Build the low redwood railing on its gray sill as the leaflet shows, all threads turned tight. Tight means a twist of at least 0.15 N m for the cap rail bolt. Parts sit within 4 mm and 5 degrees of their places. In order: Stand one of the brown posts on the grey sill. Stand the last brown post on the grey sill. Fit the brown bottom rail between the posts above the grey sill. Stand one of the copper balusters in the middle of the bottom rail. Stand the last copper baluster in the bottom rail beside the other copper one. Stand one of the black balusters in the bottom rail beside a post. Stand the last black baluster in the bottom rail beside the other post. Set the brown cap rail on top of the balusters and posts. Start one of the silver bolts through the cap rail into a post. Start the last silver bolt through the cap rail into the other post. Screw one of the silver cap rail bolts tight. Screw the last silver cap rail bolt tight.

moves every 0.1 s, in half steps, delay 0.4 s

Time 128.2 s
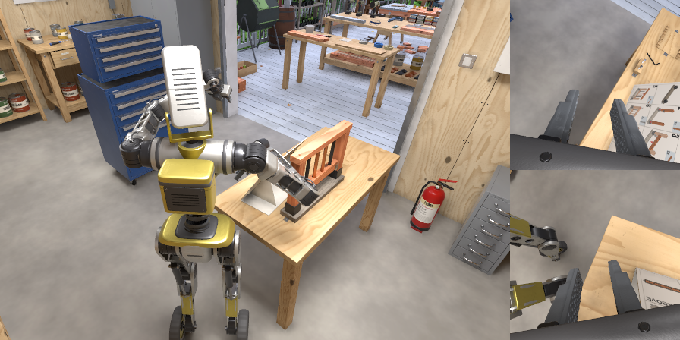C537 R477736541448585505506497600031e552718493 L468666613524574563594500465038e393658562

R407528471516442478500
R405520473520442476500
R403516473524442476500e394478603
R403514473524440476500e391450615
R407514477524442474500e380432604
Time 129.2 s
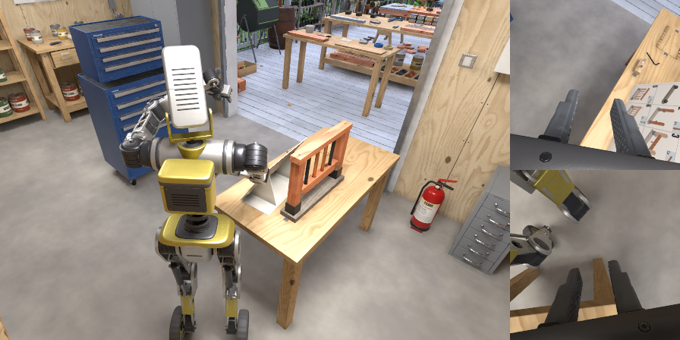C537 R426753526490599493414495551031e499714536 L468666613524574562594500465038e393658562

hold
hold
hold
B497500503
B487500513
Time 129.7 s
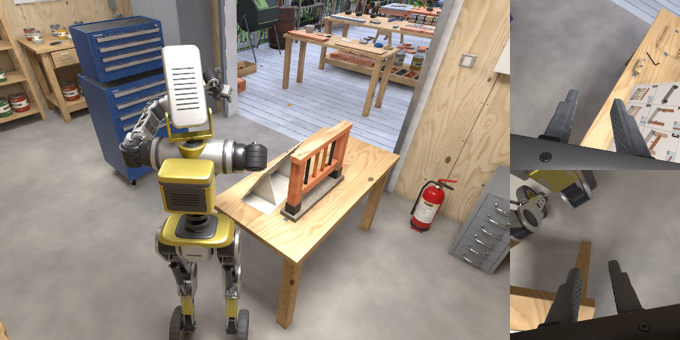C537 R416755524501600500405501532031e486710537 L468666613524574563593500465038e393658562

R500498498500498500500 B473499527
L497496494 B460499540
L497496494 B450498549
B443497556
R500500498 L500498498 B440497560
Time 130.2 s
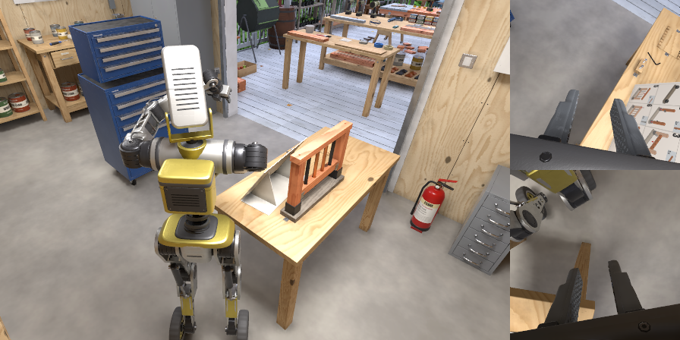C537 R415755520500600500404500529031e483710533 L464666611522575563594500467038e389658554

R500500498 B440497560
B444497556
L500502502 B451497549
B461498540
B473499527
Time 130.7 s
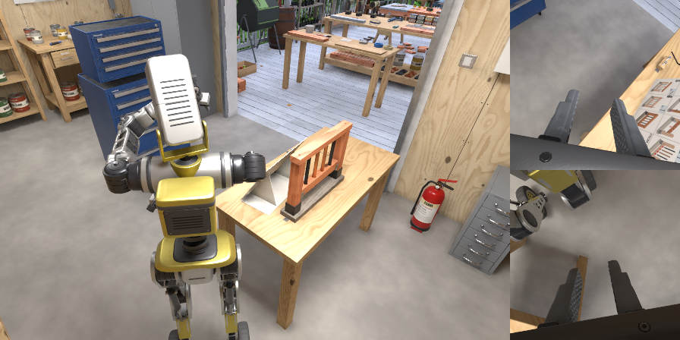C537 R407755482500600500400500509031e471710509 L436666581509574566599500487038e374658510

L500502504 B488500513
R500500504 L503502506 B502500507
B515500512
B526500524
L496502500 B536501536
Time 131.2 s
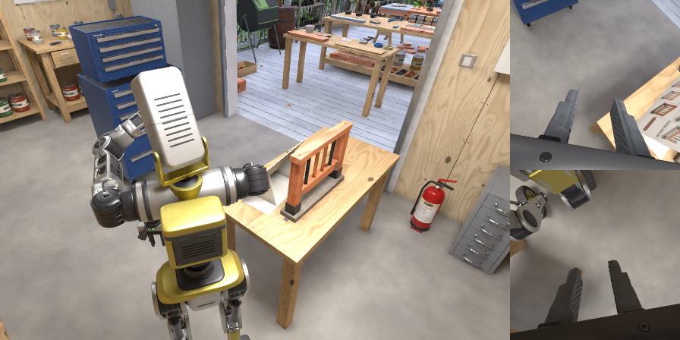C537 R406755454500600500400500494031e466710493 L421665556499574567600500502038e370658481

B545502546
B553503554
L496502502 B559504560
B563504564
B565504565
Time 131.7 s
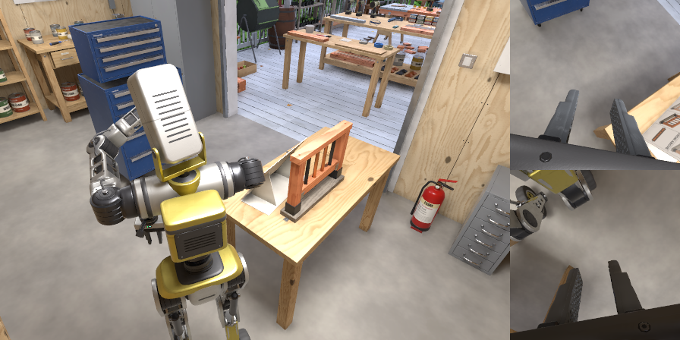C537 R399754462500600500401500485031e453710509 L405665565493574567599500510038e358658487

B564504564
B560503562
B555503557
B548503549
B540502539
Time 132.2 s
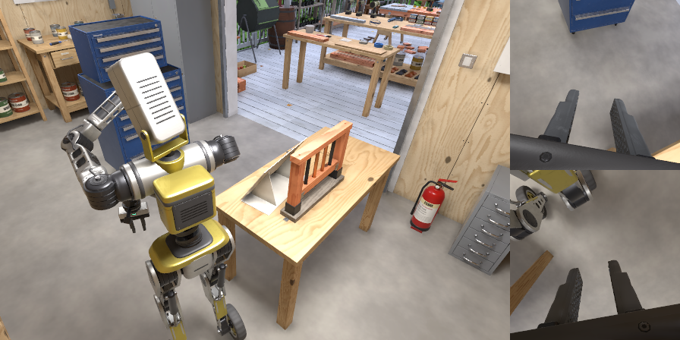C537 R376754479500600500407500462031e416710537 L357666580478574563594500533038e330658493

B529501529
R502500500 L504498500 B517500518
B507500507
L506496499 B503500498
B506500491
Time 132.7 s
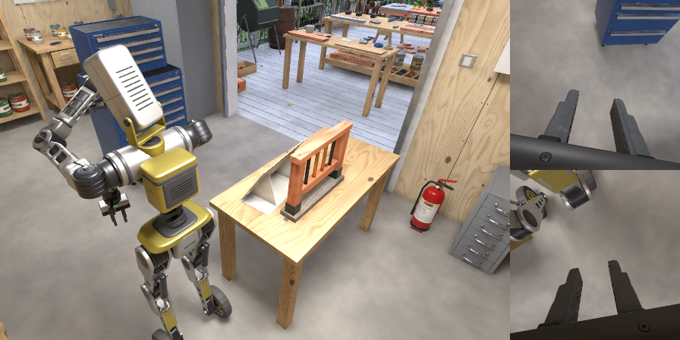C537 R355755488500600500416500446031e387710551 L317666584467575558586500550038e309658493

B512499486
B519499482
B524500478
L500502502 B528500472
B532499467
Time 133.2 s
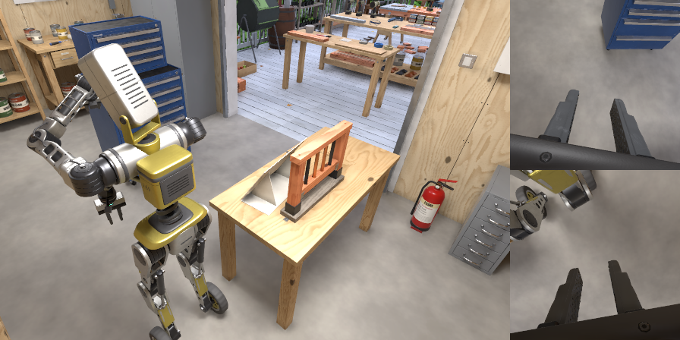C537 R351755490500600500416500445031e384710554 L314665586466574558586500551038e306658497

R500500502 B537498463
B541498459
B545498454
B549498450
R500500502500502500500 L502500502 B553498446
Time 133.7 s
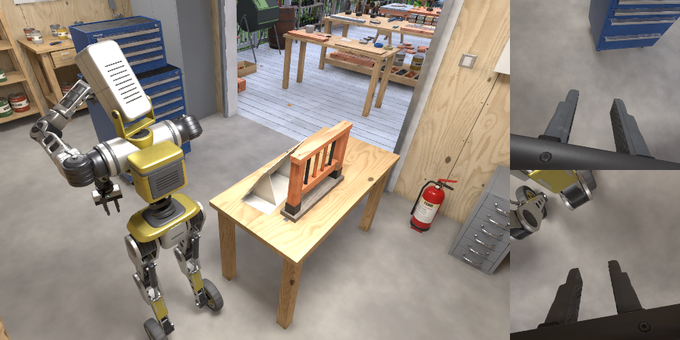C537 R342755507500600500411500454031e381710568 L315666606472574561591500542038e297658520

B556497443
B559497440
B562496437
B565496434
B567496431
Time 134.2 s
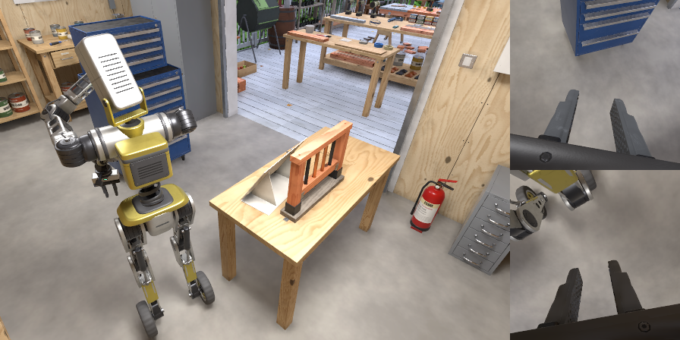C537 R330755539500600500404500472031e380710593 L322666641484574565597500524038e288658562

B569496429
B570495428
B572495427
B573495425
B574495424
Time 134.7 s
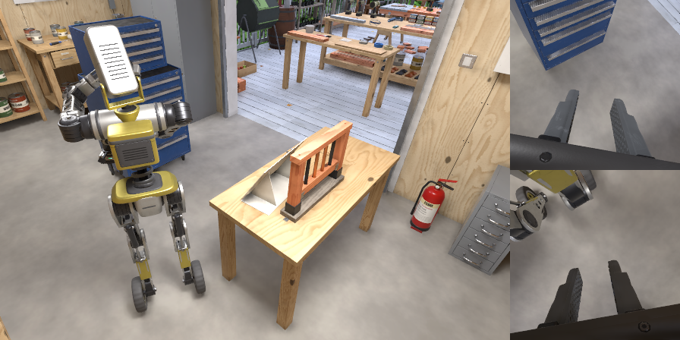C537 R323755584500600500400500497031e385710624 L341666685501574567600500499038e289658618

L502500500 B574494425
B574495425
B573495425
B572495425
B572495426
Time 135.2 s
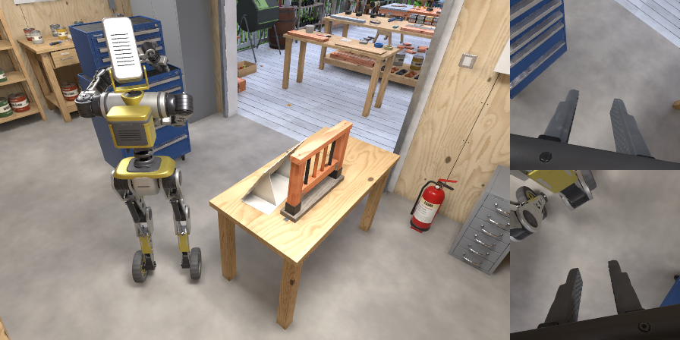C537 R330755635500600500403500525031e401710656 L375666727519574564596500471038e307658677

B571495428
B569495430
B566496432
B564496434
B562497437
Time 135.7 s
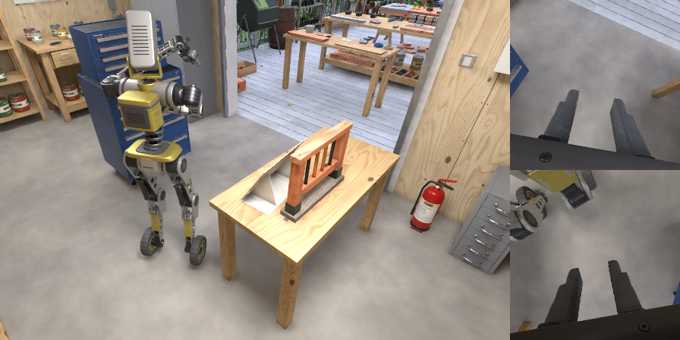C537 R351755682500600500414500552031e425710682 L420666758537574556584500445038e340658729

B559497440
L500500500 B555497443
B552497447
B548498451
B544498455
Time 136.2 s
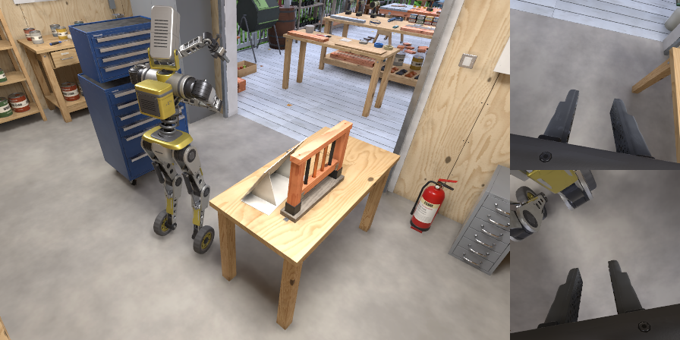C537 R380755717500600500430500571031e451710699 L466666773549574545567500426038e380658765

B540499459
B536499463
L498500500 B532499468
B527499473
R498500498 B522500478
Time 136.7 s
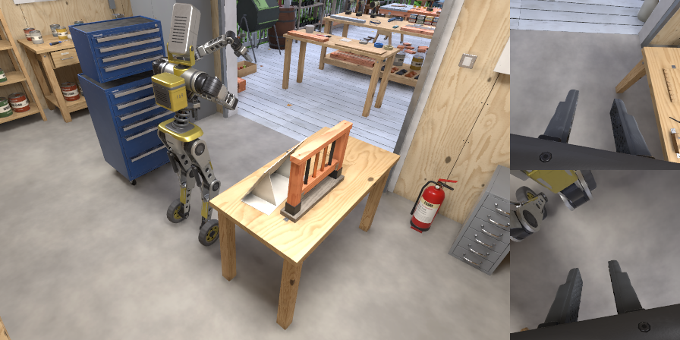C537 R407755738500600500445500583031e472710706 L502666777557574535552500415038e415658784

B517500483
R498500500500498500500 L496498500 B512500488
B507500492
hold
hold
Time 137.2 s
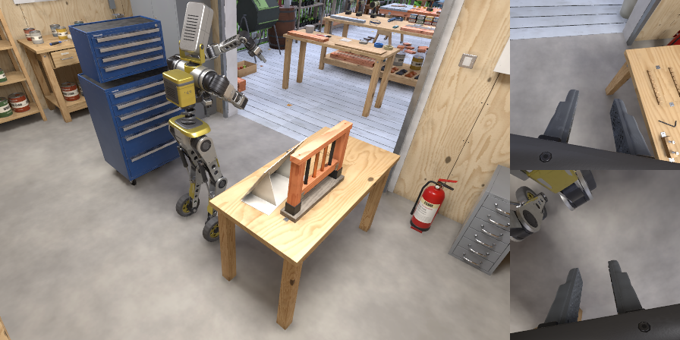C537 R424755748500600500454500589031e484710709 L523666776560574528542500409038e435658792

hold
B502500497
B504500492
B507500485
B510500477
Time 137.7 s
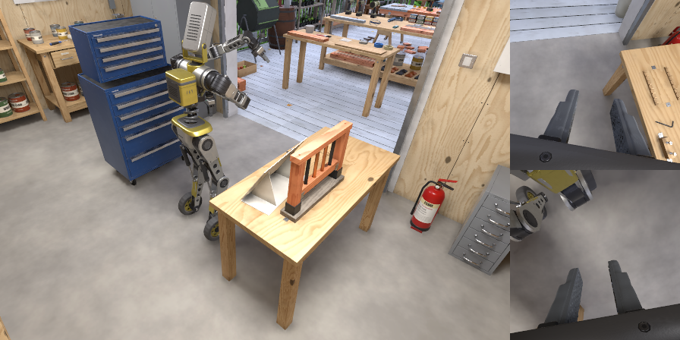C537 R426755749500600500455500589031e486710709 L526666776561574527541500409038e437658793

L502500498 B514500470
B517499464
B520499458
B522499451
B525499445
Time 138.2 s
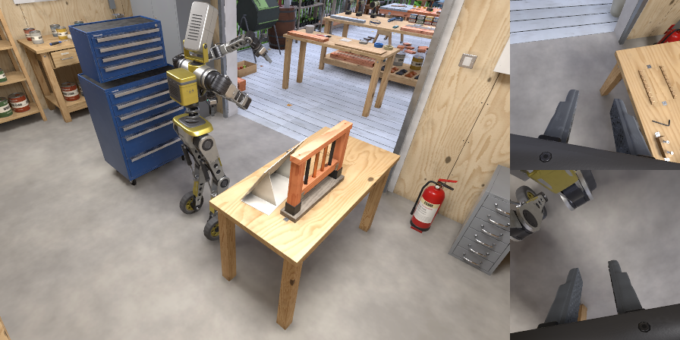C537 R432755751500600500460500592031e490710707 L533666772563574524536500407038e447658794

B527499440
R502500500 B530498436
L502500498 B532498432
B533498427
B534497424
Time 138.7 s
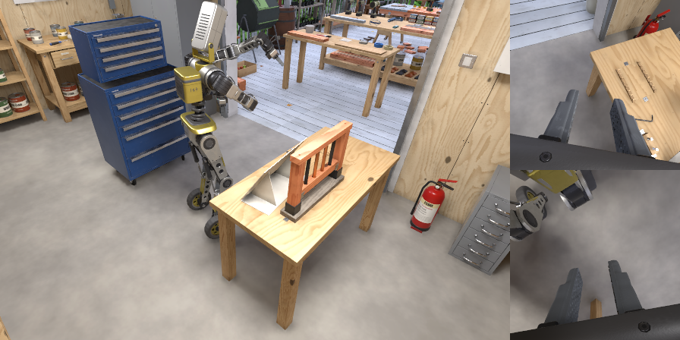C537 R452755753500600500477500597031e502710699 L555666755566574512518500402038e477658792

B536497421
R500500498 B537497419
B537497418
B538497417
B538497417
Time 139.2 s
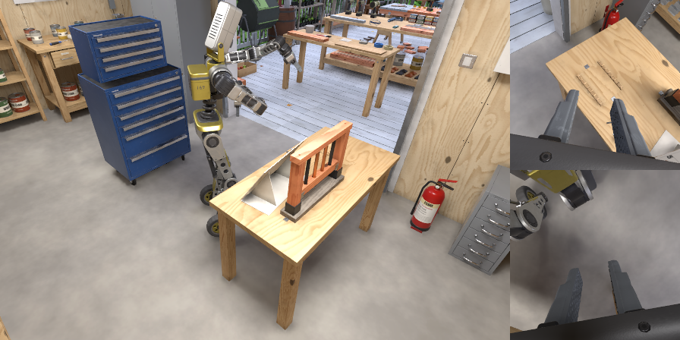C537 R483755749500600500505500600031e516710684 L582666723567574494491500400038e518658780

B538497417
B537497418
B536498420
B535498422
B534498425
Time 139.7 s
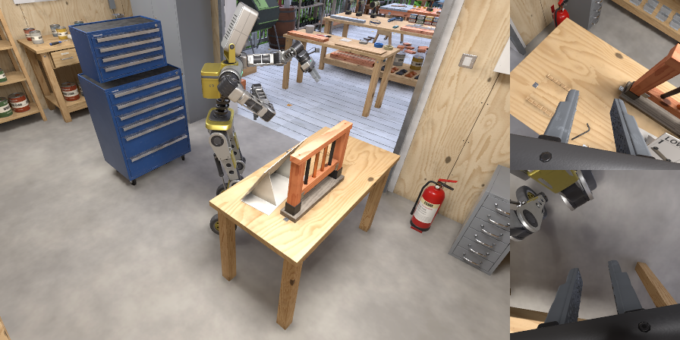C537 R515755735500600500536500593031e525710662 L601666679561574473460500408038e557658753

B533498428
B531498433
B529498437
B527498442
B524499447
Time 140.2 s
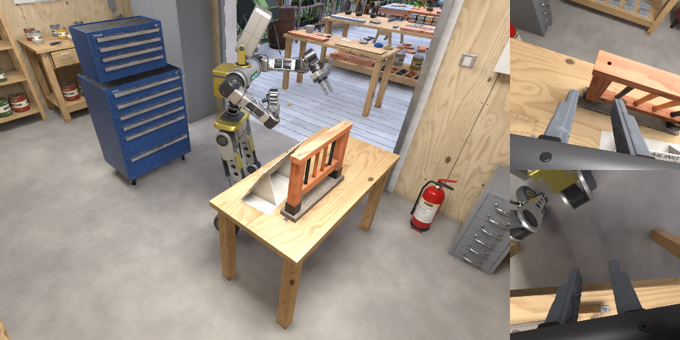C537 R539755713500600500562500579031e528710641 L605666635551574457435500424038e585658719

L500500502 B521499454
B518499460
B515500466
B512500473
R500500502 L500500502 B509500480
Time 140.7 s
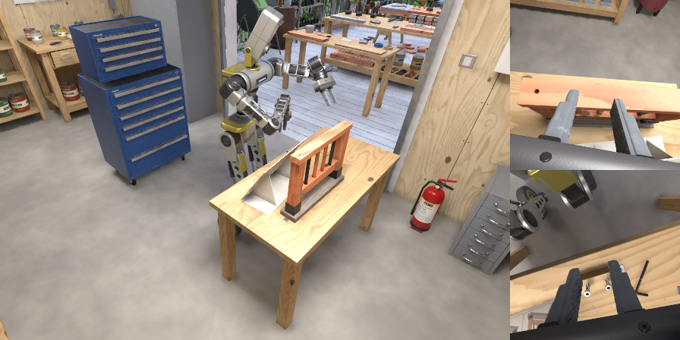C537 R553755692500600500578500563031e526710625 L599666601540574446419500441038e598658689

B506500487
L502500502 B503500494
hold
hold
hold
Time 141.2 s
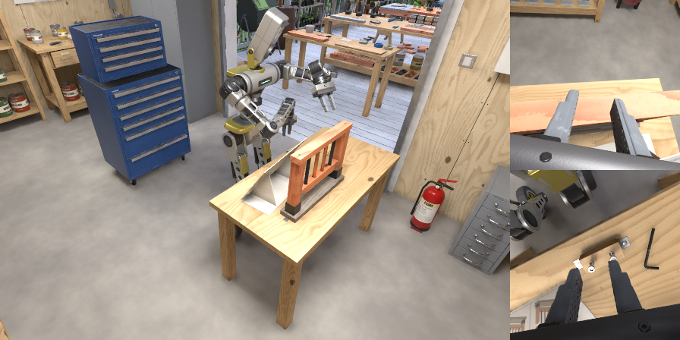C537 R557755682500600500584500554031e524710619 L594666586534574442414500450038e602658675

hold
R506508497
R512516497
R520528494
R525536493
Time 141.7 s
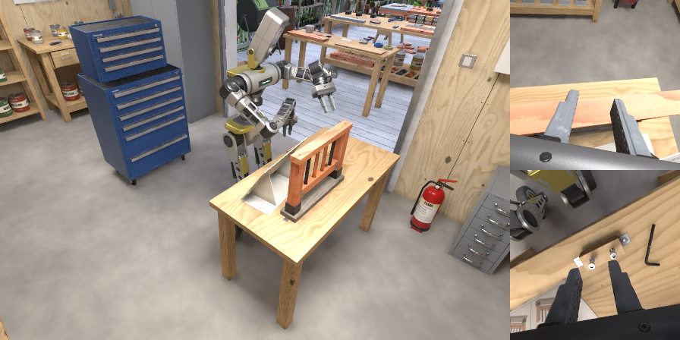C537 R558755681500600500584500554031e524710619 L594666585533574442413500450038e602658675

R529538493
R529536493
R522530494
R514520497
R508510499
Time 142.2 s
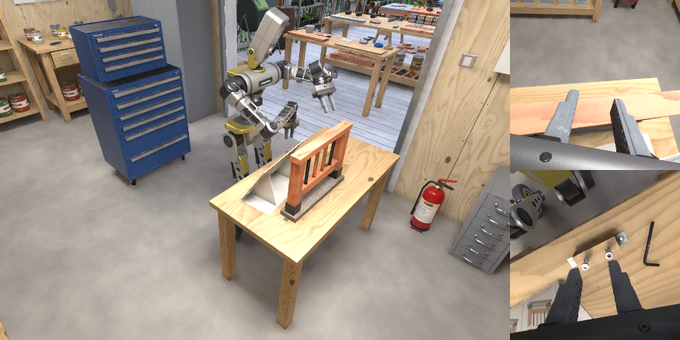C537 R562761680499600500584501554031e524710620 L594666585533574442413500450038e602658675

hold
hold
hold
hold
R500508500
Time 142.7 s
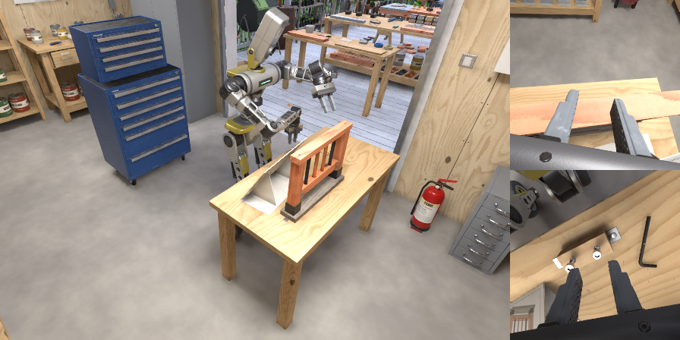C537 R567767679500600500584500554031e524710621 L594666585533574442413500450038e602658675

R500518500500502500500
R502530502
R502540502
R502542502
R500540500e489516511
R500530500
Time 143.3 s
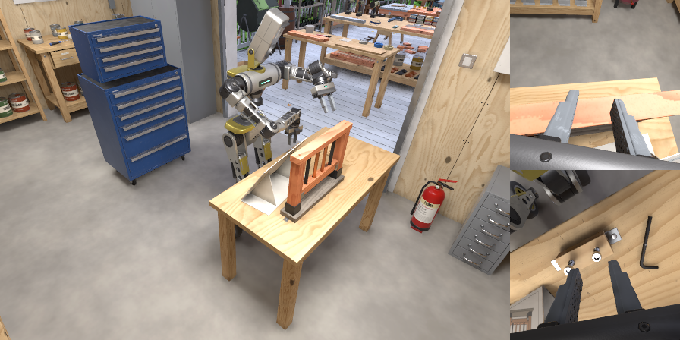C537 R567771679499600500585500553031e524711622 L594666585533574442413500450038e602658675

R500518498500500498469
R500510500
hold
hold
hold
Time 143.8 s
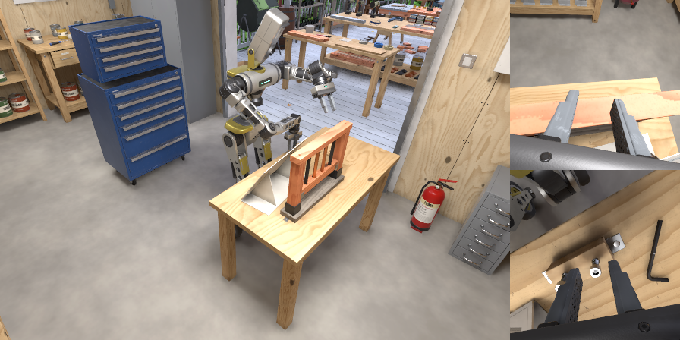C537 R567780679500600500585500553020e522714624 L594666585533574442413500450038e602658675

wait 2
R500498500 L503508506501494506494
R500492500 L506518516499486514500
R500478498 L509530527500476524500
R500464496 L510542537501466534500
R499450490498498498500 L510556545502458544500
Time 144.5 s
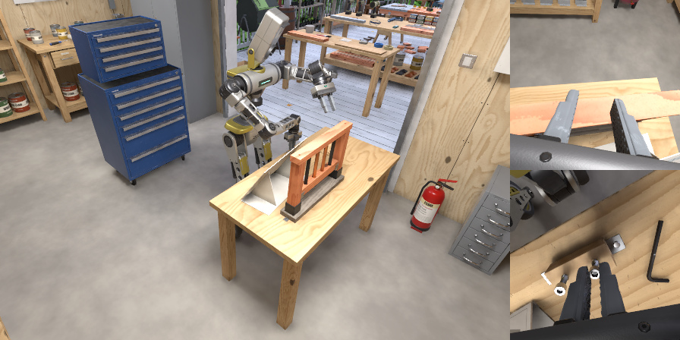C537 R567780679500600500585500553011e522714624 L594666586533575443414499449032e603659675

R498438480496494496500 L511562553503452550500
R497428468493492493500 L504568560503448552500
R496422456489490489500e502472456 L496570565505448550500e523548546
R493416448487486487500e499468452 L487572572507448548500e528532558
R492412442486486485500e503456445 L479574576509448547500e524540562
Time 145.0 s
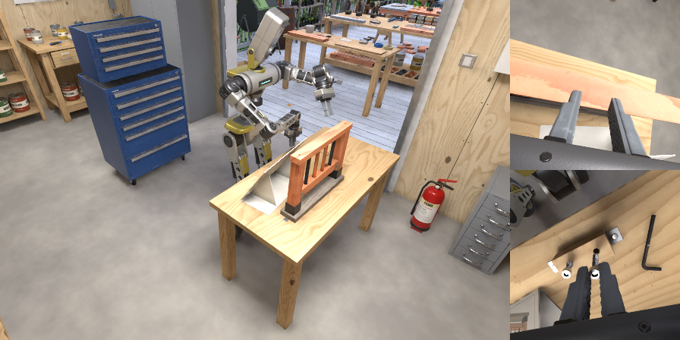C537 R567769677502600498584499555011e524711619 L597679596523585453441474424032e606668680

R492412437487486487500e508434435 L474578579511448547500e520546564
R492416435489488489500e505416429 L472578579513448547500e517544571
R491422431495490490500e489416425 L470576579513448547500
R489426427499494494500 L468576580513448547500
R488432421504496498500 L467576578513448547500
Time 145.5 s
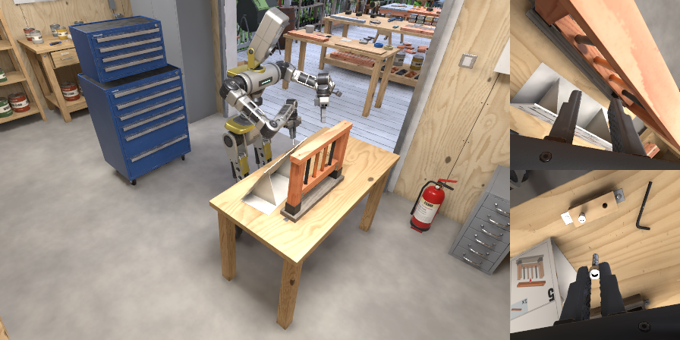C537 R565746662516598489576495565011e524699604 L593699616502594465499465406032e613681696

R488438417508498499500 L469574577510446545500
R486442415510500501500 L469576573512444539500
R486442417510502501500 L464578568515444531500
R486440415510502501500 L462580562520442518500
R486440415510500501500 L459584558525438508500
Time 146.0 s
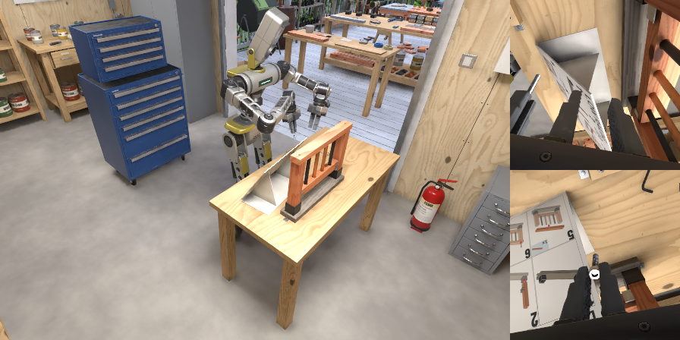C537 R562726642522597491572490569011e514682585 L584720638476592469556487418032e613696720

R486442415510500501500 L455584555528436497500
R486442415510500501500 L453586553531434491500
R486440415510502501500 L453586553533434491500
R486440415510502501500 L453582553531436491500
R486440415510500501500 L457574548527442491500
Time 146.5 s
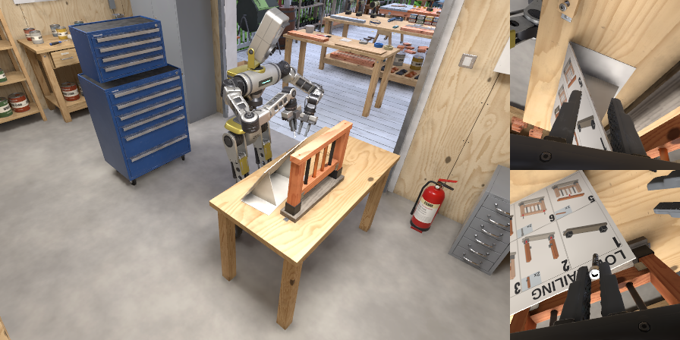C537 R558710618521598501572484567011e494674572 L573742655480594474592509462032e606705737

R486442415510500501500 L462562540525450491500
R488440415510500501500 L473544529520464494500e475526488
R486442415510500501500 L484528520512476497500e495508490
R487446413508502501500e482464498 L493514511506488497500e502500496
R489454413504504504500e488452499 L498504502e502498498
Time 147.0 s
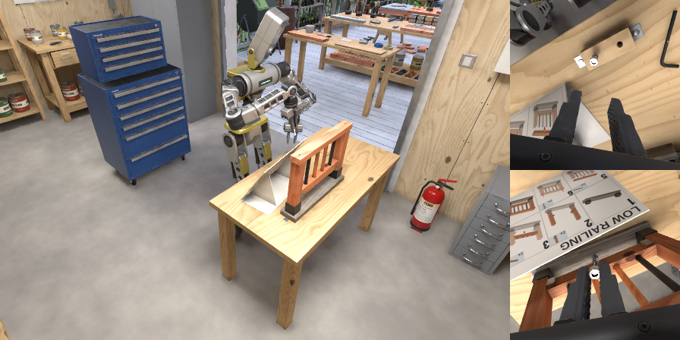C537 R554693595521597511573477565011e480668568 L561763668498600495598503519032e594719735

R495468408499506508500e500450502
R501484403495508513500e517454506 Le502500500
R508502397487510515500e533464509
R510514397482512518500e549470509
R511518406482512520500e548468515
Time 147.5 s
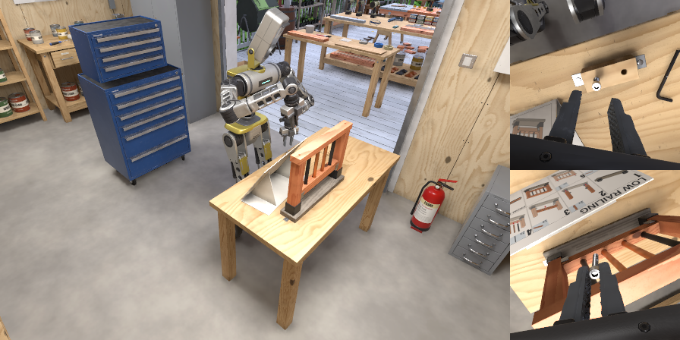C537 R551680571518597517575476562011e476657568 L559767671500600500595500530032e593719734

R510518421484512518500
R508514443487508511500
R507510465491504507500
R502506482494502505500
hold
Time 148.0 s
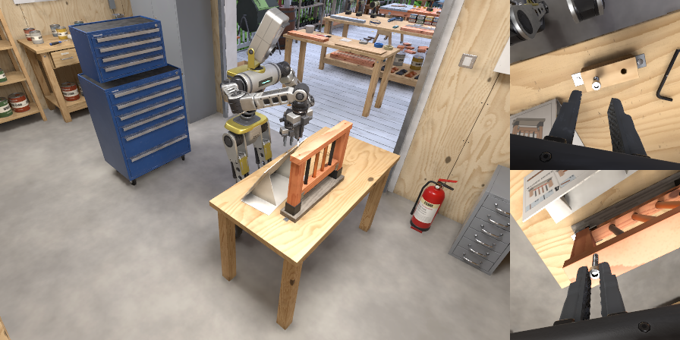C537 R553682545503600504583495555011e488649571 L559767671500600500596500530032e594720734

hold
hold
L500508500
L498518500
L498532500
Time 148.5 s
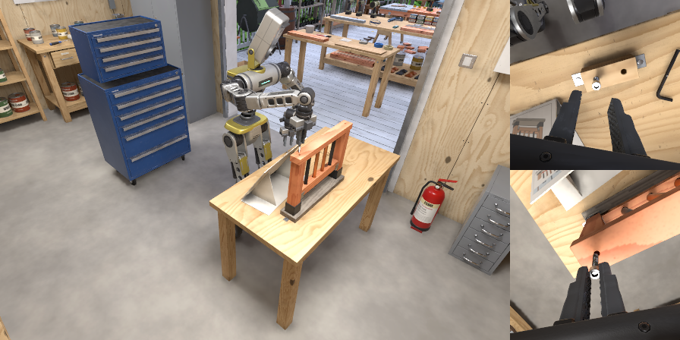C537 R554683540500600500584501554011e492648572 L559767671500600500596500530032e594720734

L498542500
L500542500
L500538500
L500530500
L500520500500500500468
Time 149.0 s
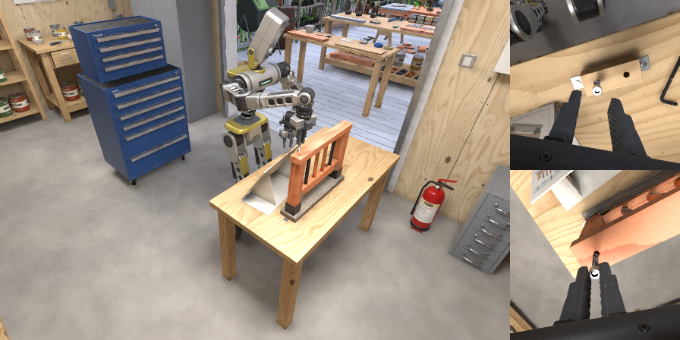C537 R554683540500600500584501554011e492648572 L559773671500600500596500530032e592721735

L500510500
L498506500
hold
hold
L498500500
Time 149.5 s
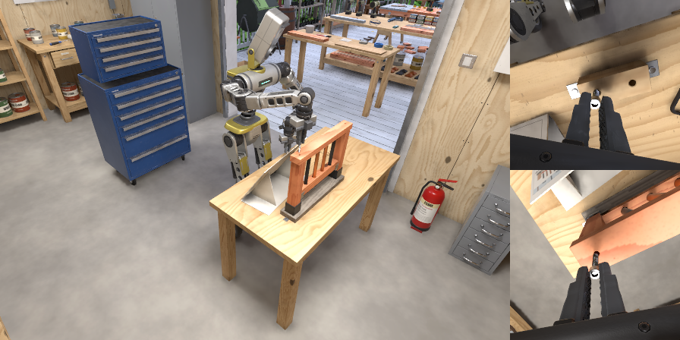C537 R554683540500600500584501554011e492648572 L559780671500600500596500530011e591721735

L498494500
L500478500
L502462498498498502500
L505448493501492506500
L511436485501486510500
L516424476501478514500
L521416468504470520500
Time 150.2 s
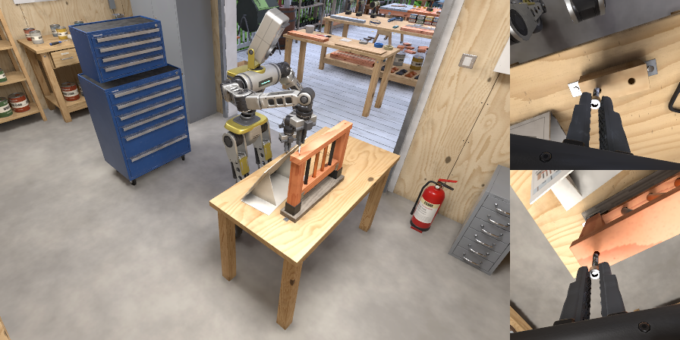C537 R554683540500600500584501554011e492648572 L559776671499600500595501530011e592721735

L526412461504464524500e535468466
L532410457505460526500e555446464
L536408454504456522500e557438468
L538408454504454518500e543448470
L544410456503450510500e539446470
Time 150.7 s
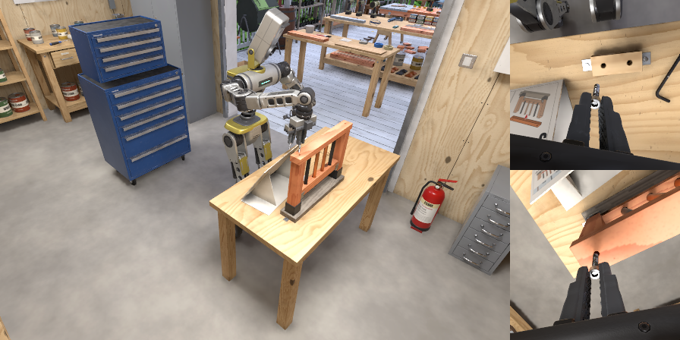C537 R554683540500600500584501554011e492648572 L564755663484599500585514551011e598716729

L548414455504448504500e539438468
L554416455506446497500e537432466
L556418452508444495500e533426463
L556418454507444493500e529420465
L558418454505444493500e523418468
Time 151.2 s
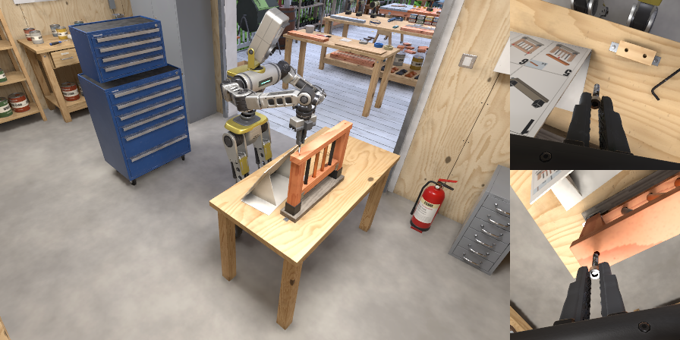C537 R554683540500600500584501554011e492648572 L575730651473596492551521583011e610700720

R500500500 L558418454505444493500e517418466
L556418456505444493500e513410469
L558416456507444493500e504410463
Re498496500 L558416456507444493500e496410462
L558420456505444493500e491412465
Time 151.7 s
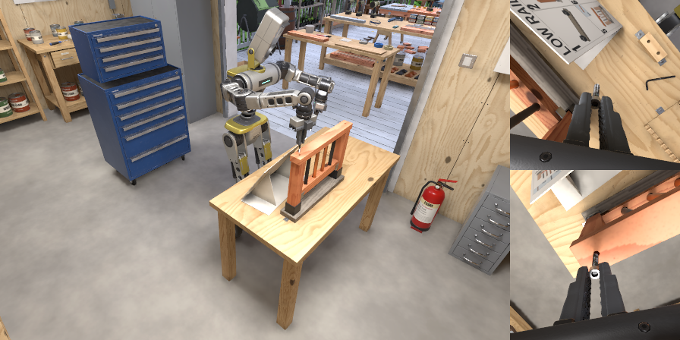C537 R554683540500600500584501554011e492648572 L591707638484598487502514599011e617678711

L560428458505446493500e484422461
L566444459510450495500e475428454
L571466461512456495500e471442449
L569490465512464497500e470470445
L564506472510474499500e472488444
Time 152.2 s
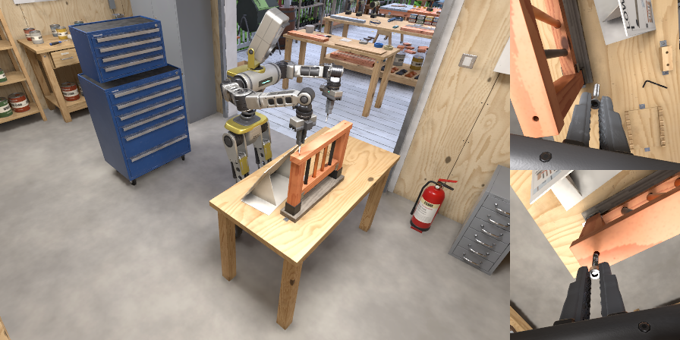C537 R554683540500600500584501554011e492648572 L607685626496599488452508587011e616655700

L548514481508484499500
L531512489506490497500
L514510495
hold
L502502500
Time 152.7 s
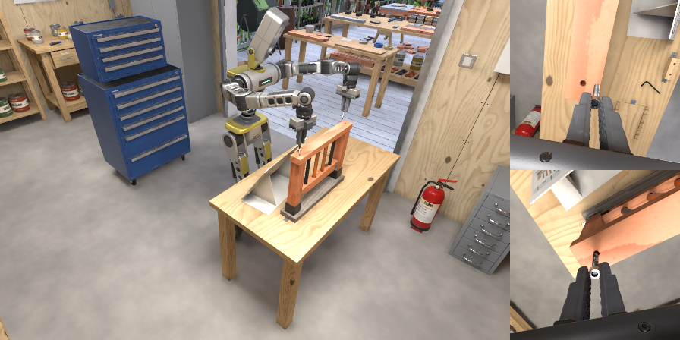C537 R554683540500600500584501554011e492648572 L624682618500600498428501569011e608646687

hold
hold
hold
hold
hold
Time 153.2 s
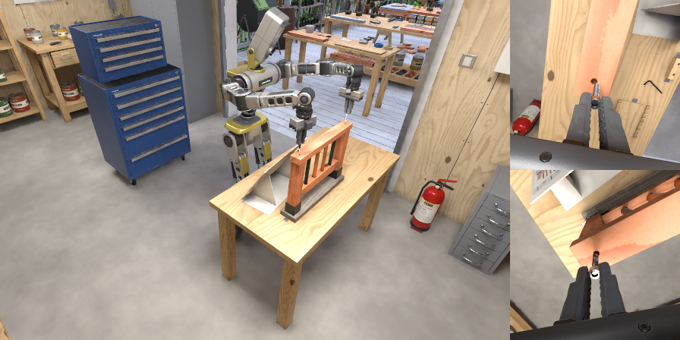C537 R554683540500600500584501554011e492648572 L626683617501600500427501568011e607647685

L500500498
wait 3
R500504500 L502502500
R502508498 L502506500
R502512498 L502514498
R502516498500500502500 L502518498
